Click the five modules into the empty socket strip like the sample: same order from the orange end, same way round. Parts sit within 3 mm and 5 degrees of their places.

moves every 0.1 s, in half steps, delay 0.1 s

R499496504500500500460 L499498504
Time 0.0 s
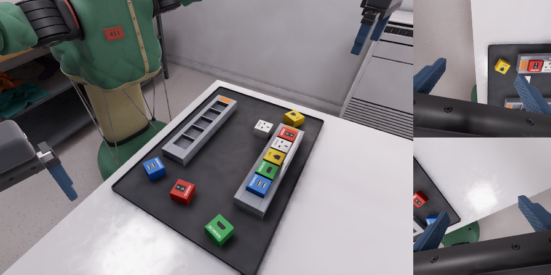C544 R441575286500600500428500430110e323538329 L602570407500600500428500430110e580531532

R504496506500502500460
R508500512500506500462
R525516531500520500500 L501498503
R544536553500536500500
R563560575500550500500e548500486
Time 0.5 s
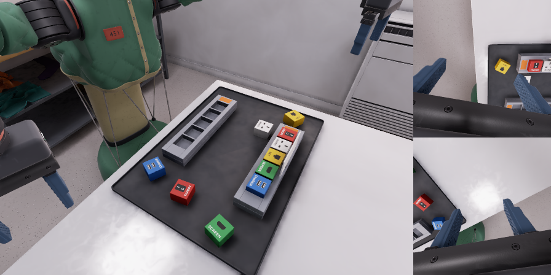C544 R446579292500600500419500442066e326539328 L602570407500600500428500430110e580531532

R575578589500560500500e560500484
R583588596500564500500e571502482
R585596598500566500500e582508480
R585596598500568500500e591508481
R585596598500568500500e596508483
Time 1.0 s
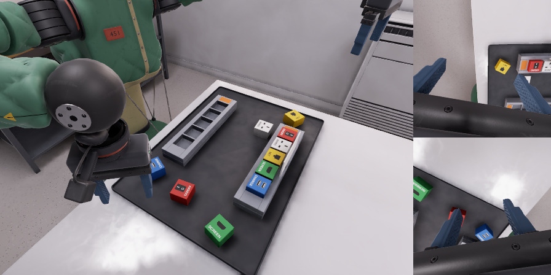C544 R468603316499600500400499496066e342539324 L602570407500600500428500430110e580531532

R577586591501562498500e599510486
R568578581501556498500e594514489
R550556560499542497500e578512493
R529532537500524500500
R511510515500510500500
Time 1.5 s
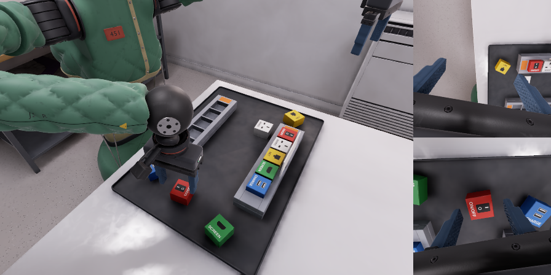C544 R483621333499600500407499538066e360540322 L602570408500600500428500430110e580531532

R500500504
R497498501
hold
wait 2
R497496501
R496494500
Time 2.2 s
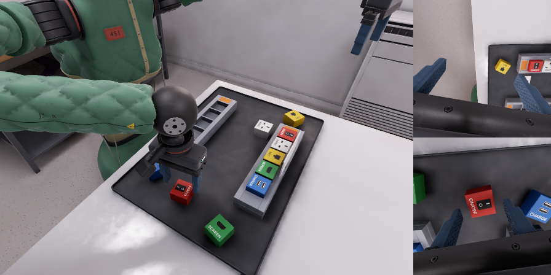C544 R484621334499600500408499539066e360540322 L602570408500600500428500430110e580531532

hold
hold
R499498502
R501508503
R502518501501502498500
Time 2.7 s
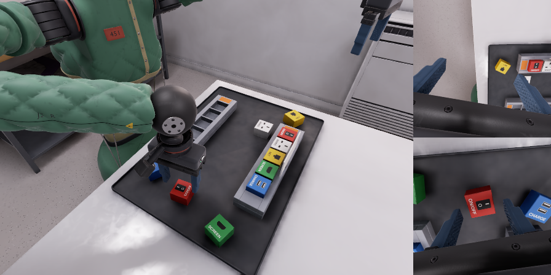C544 R484622334499600500408499539066e360540322 L602570408500600500428500430110e580531532

R502526501
R500526500
R499520502
R499510502
hold
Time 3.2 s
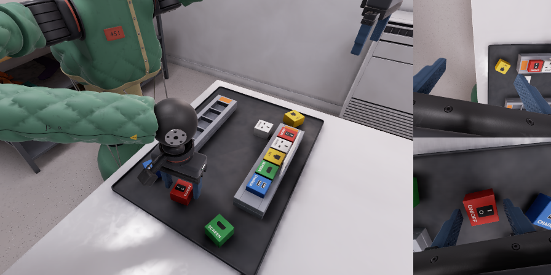C544 R484628334500600500408500539066e361543321 L602570408500600500428500430110e580531532

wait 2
R498498499498500499460
R498498499498500499460
R497498501500500500460
R499496502500500500460
R499496502500500500460
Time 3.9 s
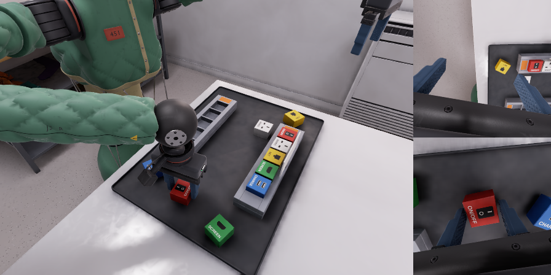C544 R484628334500600500408500539044e361543321 L602570408500600500428500430110e580531532

R499496502500500500490
R497498501500500500490
R497498501500500500490
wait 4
R500490506500494500500
R503478514500484500500
R510456536500464500500e520482503
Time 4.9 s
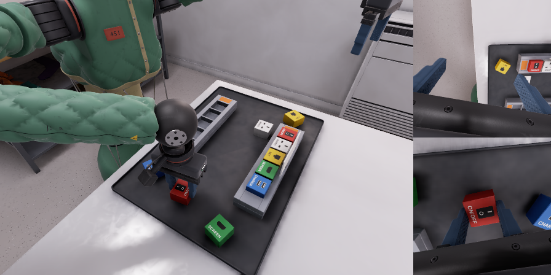C544 R484628334500600500407500538044e361543321 L602570408500600500428500430110e580531532

R515440557500442500500e530476505
R521436574500424500500e539482504
R526448585500414500500e548488503
R525470586500410500500e554496504
R526486589502408501500e557500502
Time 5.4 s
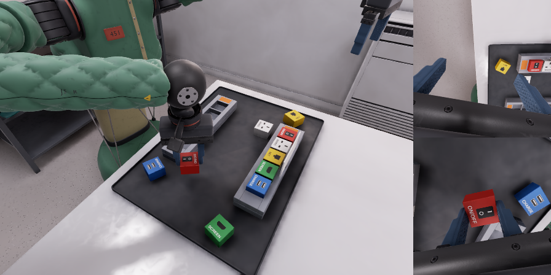C544 R490614351500600500403500476044e369537323 L602570408500600500428500430110e580531532

R524494588502408501500e561508502
R524496588500408500500e565510503
R522498588500408500500e564510505
R522498588501408498500e567510508 L497496501
R524496588501406498500e569512509
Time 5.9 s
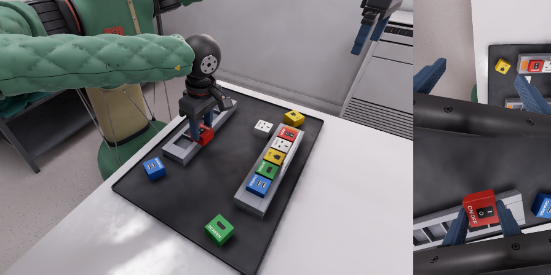C544 R496614375500600500454500411044e384537324 L602570408500600500428500430110e580531532

R524496588500406500500e575514511
R523498590502406501500e575518511
R523498586502408501500e575516516
R523498586500408500500e576516518
R523498586500410500500e578516521
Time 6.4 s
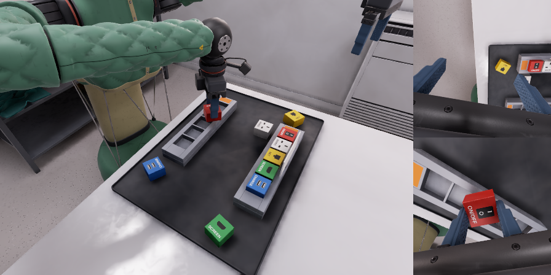C544 R503614398499600500538501407044e403539328 L602570408500600500428500430110e580531532

R520496578501418498500e568516519
R517496567501432498500e559516518
R510498542501456498500e540516513
R505498521500476500500
R500496506500490500500
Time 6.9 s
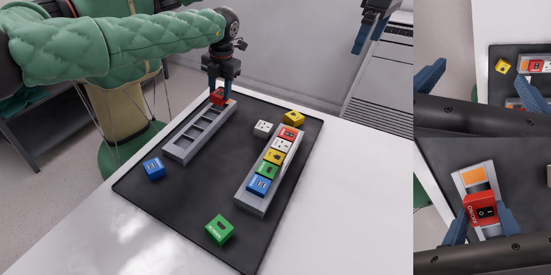C544 R508614415500600500583500445044e415540332 L602570408500600500428500430110e580531532

hold
hold
R497506501
R498514499501500498500
R498518499
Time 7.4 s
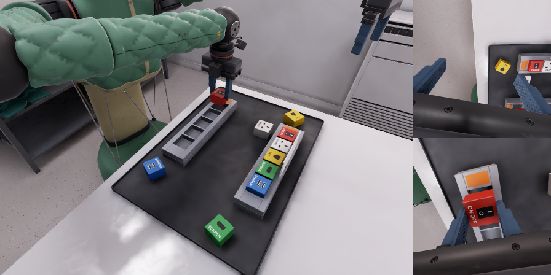C544 R509615415500600500585500447044e416541332 L602570408500600500428500430110e580531532

R496516499
R496516500
R497514501
R498512499
R498510499
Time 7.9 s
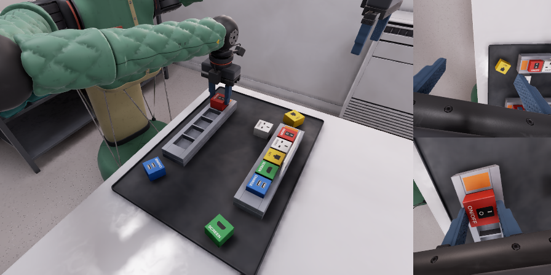C544 R509620415500600500585500447044e416544332 L602570408500600500428500430110e580531532

hold
hold
hold
R497508501
R497518501
R497524501
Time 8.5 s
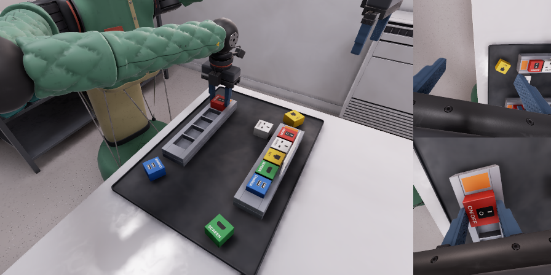C544 R509622415500600500585500447044e416545332 L602570408500600500428500430110e580531532

R497526501e510518502
R497532501
R497534501
R497528501
hold
R497518501
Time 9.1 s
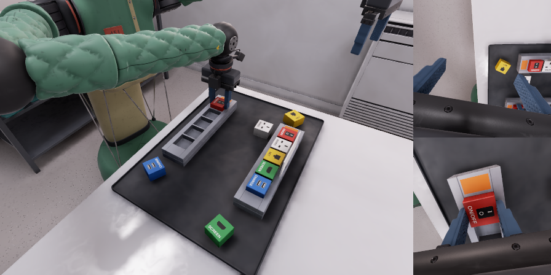C544 R509623415500600500585500447044e417546332 L602570408500600500428500430110e580531531

R497508501
R497500501
R497494501
hold
hold
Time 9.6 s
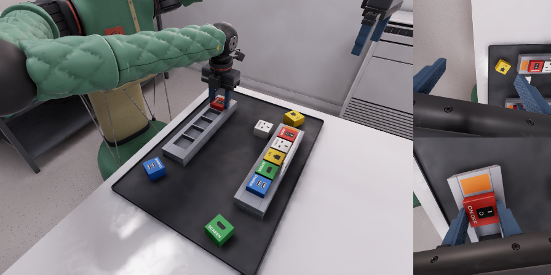C544 R509623415500600500585500447044e416546332 L602570408500600500428500430110e580531532

hold
hold
R497494501500500500522
R497496501
hold
hold
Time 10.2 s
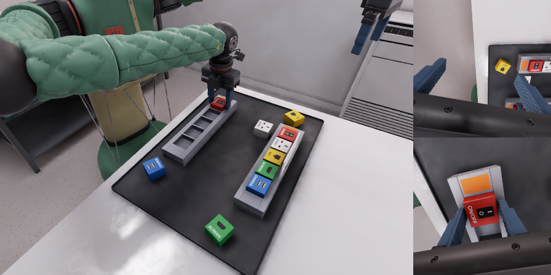C544 R509623415500600500585500447066e417546332 L602570408500600500428500430110e580531532

hold
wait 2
R497490501500500500486
R498482499
R504468495
R516460487
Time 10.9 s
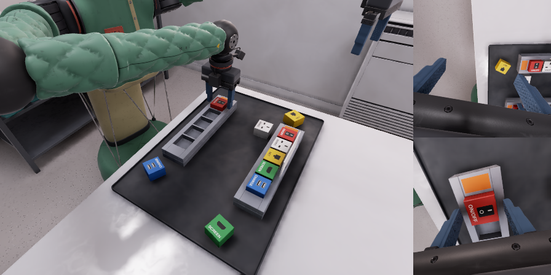C544 R509621415500600500585500447052e416544332 L602570408500600500428500430110e580531532

R542466469e512494507
R570480450500498500500e524504509
R591496434500496500500e539516515
R603508426500496500500e546530515
R597524430e549540517
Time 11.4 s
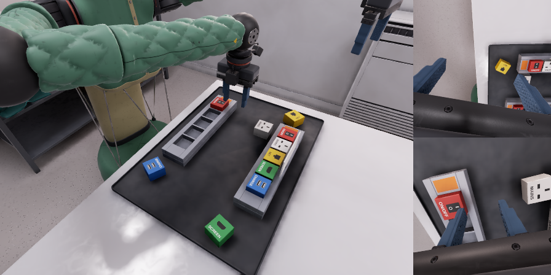C544 R526616403500600500586500449052e422544335 L602570408500600500428500430110e580531532

R583534440501498498500e549538518
R554530459499498497500e536532514
R527518478
R507504492
hold
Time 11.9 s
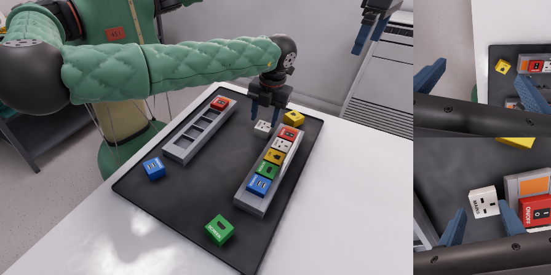C544 R542622391500600500587500450052e428549337 L602570408500600500428500430110e580531532

R498498499
hold
hold
hold
R498504499
